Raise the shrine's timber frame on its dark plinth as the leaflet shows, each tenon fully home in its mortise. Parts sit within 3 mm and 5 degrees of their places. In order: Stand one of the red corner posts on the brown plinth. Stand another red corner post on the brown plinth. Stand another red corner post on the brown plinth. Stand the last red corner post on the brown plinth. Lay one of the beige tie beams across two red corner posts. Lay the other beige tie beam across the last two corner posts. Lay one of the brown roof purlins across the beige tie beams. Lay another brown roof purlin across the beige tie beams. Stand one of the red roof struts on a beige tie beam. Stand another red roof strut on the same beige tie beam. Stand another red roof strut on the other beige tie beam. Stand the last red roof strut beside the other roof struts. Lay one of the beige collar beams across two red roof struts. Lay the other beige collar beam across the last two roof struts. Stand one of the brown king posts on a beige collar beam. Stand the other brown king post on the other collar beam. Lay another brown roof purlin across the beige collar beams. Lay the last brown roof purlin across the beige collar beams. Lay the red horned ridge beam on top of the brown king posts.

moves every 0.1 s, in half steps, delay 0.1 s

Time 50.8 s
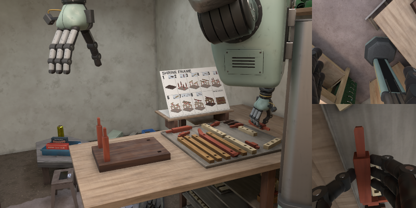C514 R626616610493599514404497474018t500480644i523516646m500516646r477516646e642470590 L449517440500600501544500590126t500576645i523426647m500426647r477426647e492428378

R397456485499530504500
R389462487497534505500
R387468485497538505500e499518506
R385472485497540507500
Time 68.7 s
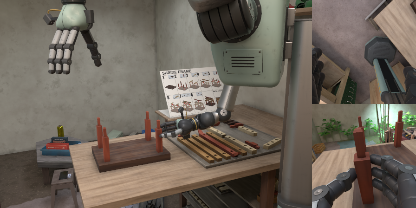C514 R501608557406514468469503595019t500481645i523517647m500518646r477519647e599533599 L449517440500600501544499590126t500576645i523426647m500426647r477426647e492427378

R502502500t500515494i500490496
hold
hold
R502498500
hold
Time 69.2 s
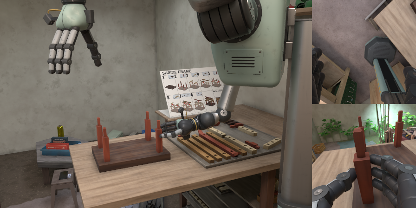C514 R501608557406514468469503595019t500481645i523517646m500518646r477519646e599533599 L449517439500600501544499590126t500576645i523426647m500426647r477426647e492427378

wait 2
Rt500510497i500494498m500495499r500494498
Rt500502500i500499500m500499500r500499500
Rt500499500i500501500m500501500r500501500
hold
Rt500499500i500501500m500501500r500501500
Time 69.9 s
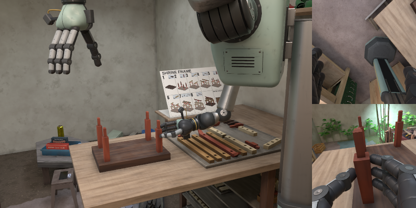C514 R501608557406515468469503595023t500479645i523518647m500520646r477521647e600532599 L449517440500600501544499590126t500576645i523426647m500426647r477426647e492427378

Rm500501500r500501500
Rt500497500i500503500m500503500r500503500
Rt500497499
Rm500501500r500501500
Ri500502500
R504496499t500498500i500503500m500502500r500501500
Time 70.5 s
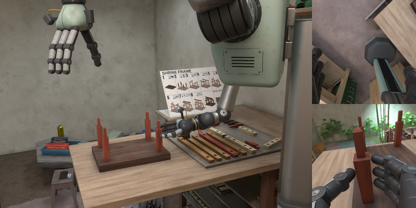C514 R501608557406515468469503595028t500476644i523521647m500522646r477523647e600532599 L449517440500600501544499590126t500576645i523426647m500426647r477426647e492427378

R515492503t500497501i500504500m500503500r500502500
R527486511502500500500
R536482519506498497500t500498500
R542480529513498495500
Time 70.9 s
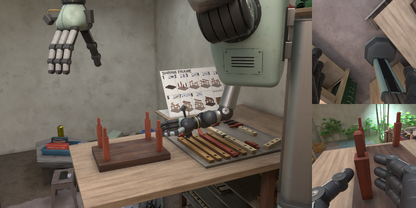C514 R506606560407516468468502595033t500474645i523525647m500524647r477524647e604528600 L449517440500600501544499590126t500576645i523426647m500426647r477426647e492427378

R546480540521496492500
R550486547528494488500
R554490557538490485500
R557492562543488482500
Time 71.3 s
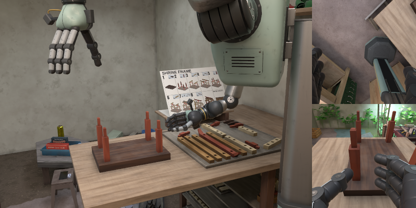C514 R516603570410531470464484592033t500473645i523525647m500525647r477525647e613513604 L449517440500600501544499590126t500576645i523426647m500426647r477426647e492427378

R560494566549482478500
R560496566552478476500
R558498566552474474500
R557500564552470472500
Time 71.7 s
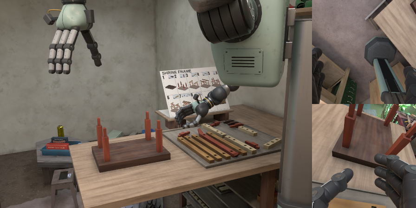C514 R529603585422557474446459574033t500473645i523525647m500525647r477525647e625497603 L449517440500600501544500590126t500576645i523426647m500426647r477426647e492427378

R554500561550466472500
R552500559547464471500
R552502559543462469500
R552504561541460468500
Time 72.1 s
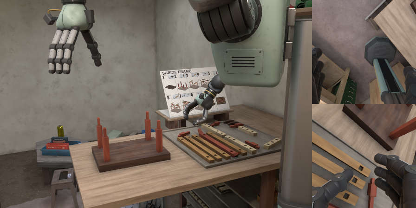C514 R542605599443580481421453539034t500473645i523525647m500525647r477525647e631489600 L449517440500600501544500590126t500576645i523426647m500426647r477426647e492427378

R551506562539456468500
R552508561534454467500
R555510565530454466500
R555510563526456466500
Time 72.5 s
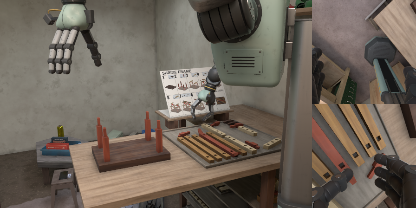C514 R554607614469595490405469498034t500473645i523525647m500525647r477525647e629489601 L449517440500600501544500590126t500576645i523426647m500426647r477426647e492427378

R552512561522460467500
R550514560517464470500
R547516554512470475500
R542518547508476480500
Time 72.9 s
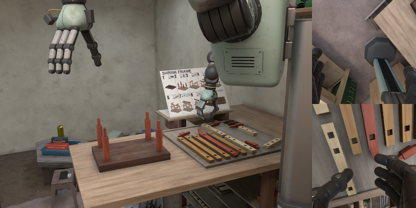C514 R566610628492600498405491469034t500473645i523525647m500525647r477525647e624493603 L449517440500600501544500590126t500576645i523426647m500426647r477426647e492427378

R536522540508484486500
R530524531504490491500
R520524519
R510520508
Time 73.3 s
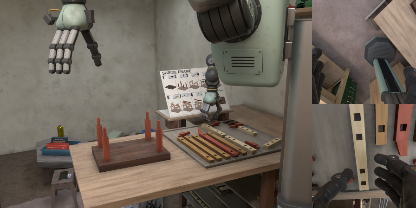C514 R572616635499600500408499461034t500473645i523525647m500525647r477525647e621496604 L449517440500600501544500590126t500576645i523426647m500426647r477426647e492427378

R504510501
hold
hold
hold
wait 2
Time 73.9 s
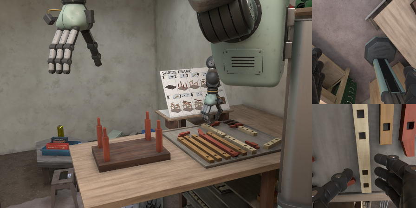C514 R573617636499600500408499461034t500473645i523525647m500525647r477525647e621497604 L449517440500600501544500590126t500576645i523426647m500426647r477426647e492427378

R499498496
hold
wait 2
R502512498
R502528498
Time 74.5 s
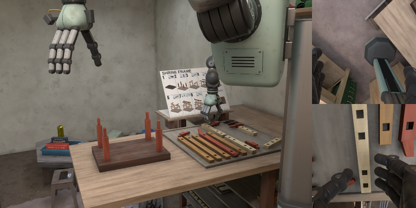C514 R572617636499600500408499461034t500473645i523525647m500525647r477525647e620497605 L449517440500600501544500590126t500576645i523426647m500426647r477426647e492427378

R502536498
R502538498502500502500
R501534496
R502526498
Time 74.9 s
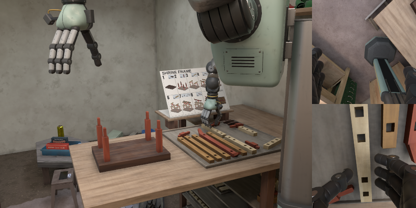C514 R572625636499600501408499461034t500473645i523525647m500525647r477525647e617501605 L449517440500600501544500590126t500576645i523426647m500426647r477426647e492427378

R502520498e481510506
R502512498e485504505
R498504498e494504501
hold
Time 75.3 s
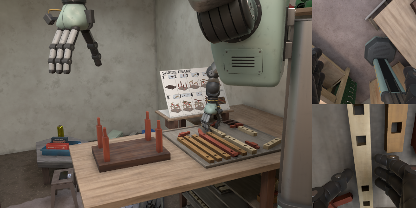C514 R572630636498600501408499461034t500473645i523525647m500525647r477525647e615503606 L449517440500600501544500590126t500576645i523426647m500426647r477426647e492428378

hold
Rt500501500i500498500m500498500r500498500
Rt500505500i500494500m500495500r500494500
hold
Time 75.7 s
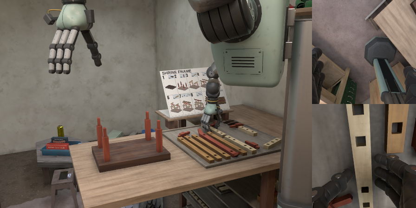C514 R572630636498600501408499461031t500474645i523523647m500523647r477523647e615503606 L449517440500600501544500590126t500576645i523426647m500426647r477426647e492427378

Rt500505500i500494500m500495500r500494500
Rt500504500i500495500m500495500r500495500
Rt500501500i500499500m500499500r500499500
Rt500508497i500496498m500497499r500496498
Rt500516494i500492497m500493498r500492497
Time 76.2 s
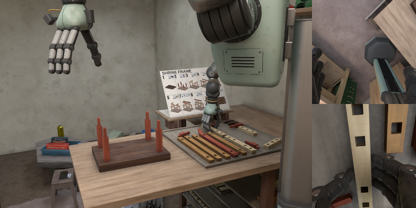C514 R572630636498600501408499461023t500477645i523519647m500519647r477518647e615503606 L449517440500600501544500590126t500576645i523426647m500426647r477426647e492427378

Rt500519492i500490496m500491497r500490496
hold
Ri500489496m500491496r500489496
Rm500491497
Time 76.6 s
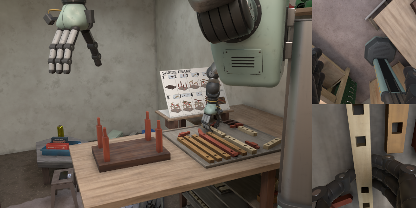C514 R572630636498600501408499461020t500480644i523518646m500518646r477518646e615503606 L449517440500600501544500590126t500576645i523426647m500426647r477426647e492427378

hold
R500494498
R499480496
R495466495
R485454487
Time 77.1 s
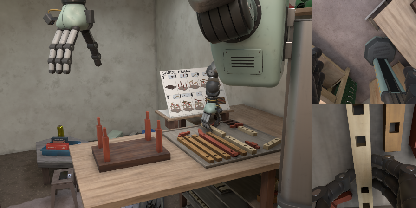C514 R572627635498600501408499461020t500480644i523518646m500518646r477518646e616501605 L449517440500600501544500590126t500576645i523426647m500426647r477426647e492427378

R472446479
R452446471
R436450461
R422456452498502500500
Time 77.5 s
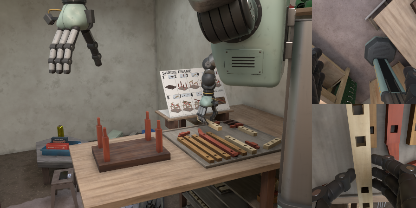C514 R564617631498600501408499461020t500480644i523518646m500518646r477518646e618498605 L449517440500600501544500590126t500576645i523426647m500426647r477426647e492427378

R413462448
R410470446
R408472446
R410472444
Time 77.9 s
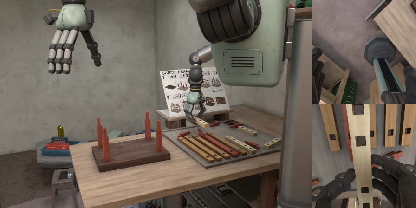C514 R542609618498600501408498462020t500480644i523518646m500518646r477518646e608502608 L449517440500600501544500590126t500576645i523426647m500426647r477426647e492427378

R410472444500502500500
R410470444e424514506
R413466448
R413458448
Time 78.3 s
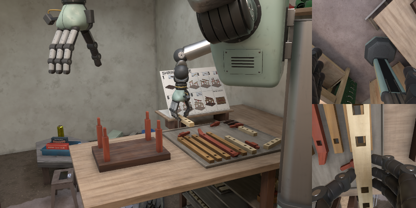C514 R522602607498600501407498462020t500480644i523518646m500518646r477518646e592505609 L449517440500600501544500590126t500576645i523426647m500426647r477426647e492428378

R417452449e416490498
R422442452500502500500e416466498
R424436455e420454495
R429432457e417444490
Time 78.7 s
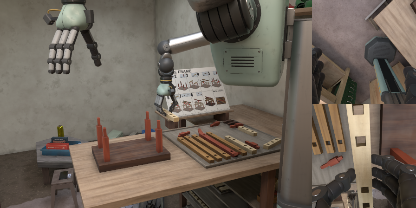C514 R505591596498600501407498463020t500480644i523518646m500518646r477518646e574500608 L449517440500600501544500590126t500576645i523426647m500426647r477426647e492427378

R429430457e417434483 Le494498503
R424434455500502500500e414428478
R424440454e414430468
R418450453e412434458
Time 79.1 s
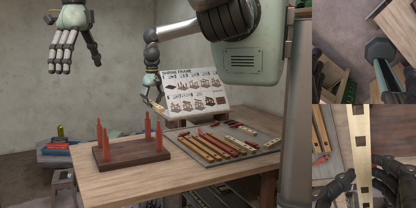C514 R488577587498600500407499464020t500480644i523518646m500518646r477518646e556485603 L449517440500600501544500590126t500576645i523426647m500426647r477426647e492428377

R413462450e408440446
R410472446500500502500e407464440
R410484446500502502500e413488437
R410494446
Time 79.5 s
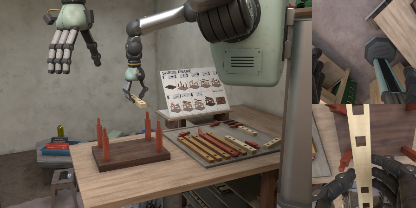C514 R468571575498600500406498465020t500480644i523518646m500518646r477518646e537476591 L448517439500600501544499590126t500576645i523426647m500426647r477426647e492428377

R408498446
R413506448
R414514447
R424520454
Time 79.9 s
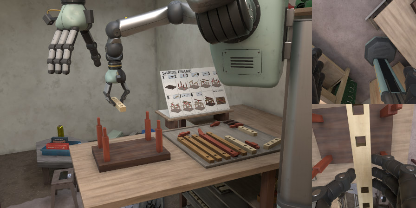C514 R447572564499600500406499465020t500480644i523518646m500518646r477518646e519480573 L448517439500600501544500590126t500576645i523426647m500426647r477426647e492428377

R436526461
R452530473
R470532481
R486530490
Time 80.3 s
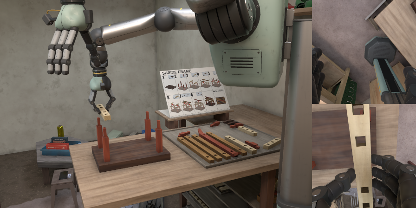C514 R435579557499600500406499465020t500480644i523518646m500518646r477518646e509488555 L448517439500600501544499590126t500576645i523426647m500426647r477426647e493428377

R495522497
R502512500
hold
R506498501
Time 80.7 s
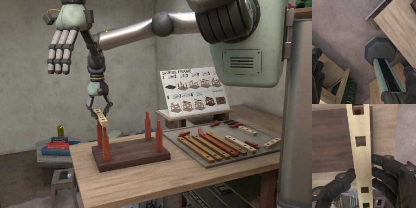C514 R434583556498600500406498465020t500480644i523518646m500518646r477518646e508491552 L448517439500600501544499590126t500576645i523426647m500426647r477426647e493428377

hold
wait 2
R509498502
R511498504
R511498504
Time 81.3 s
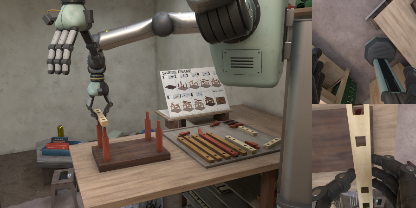C514 R434583557498600501406498465020t500480644i523518646m500518646r477518646e508491553 L448517439500600501544499590126t500576645i523426647m500426647r477426647e492428377

hold
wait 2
R506500499
R504504501
R504506501m500490497
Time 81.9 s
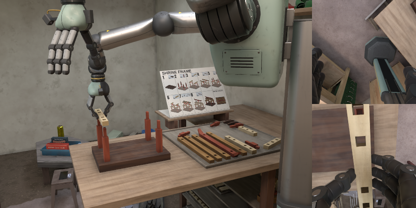C514 R435583557498600501406498465020t500480644i523518646m500518646r477518646e508491553 L448517439500600501544499590126t500576645i523426647m500426647r477426647e492428377

R504506499
R502506500
R502506500
R504506501
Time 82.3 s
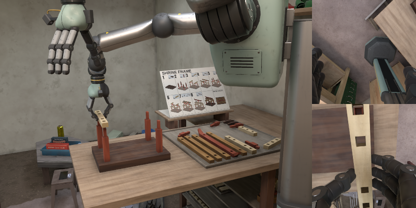C514 R434585557498600501406498465020t500480644i523518646m500518646r477518646e507493551 L448517439500600501544499590126t500576645i523426647m500426647r477426647e492428377

R506508501498500502500
R506508501
R506508501
R506508499
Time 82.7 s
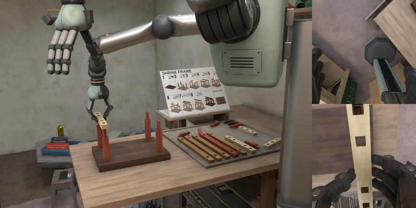C514 R434587557497600500406497465020t500480644i523518646m500518646r477518646e508494552 L448517439500600501544499590126t500576645i523426647m500426647r477426647e492428377

R506508501
R506508501
R506508501
R506508501
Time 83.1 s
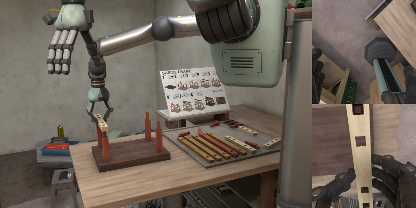C514 R434589557497600500406497465020t500480644i523518646m500518646r477518646e507496551 L448517439500600501544499590126t500576645i523426647m500426647r477426647e492428377

R506508501
R506508499
R506508499
R508508498
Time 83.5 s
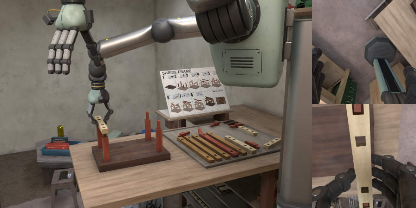C514 R434592557497600500406497465020t500480644i523518646m500518646r477518646e507498549 L448517439500600501544499590126t500576645i523426647m500426647r477426647e492428377

R508508500
R506508501
R506506501
R506506501
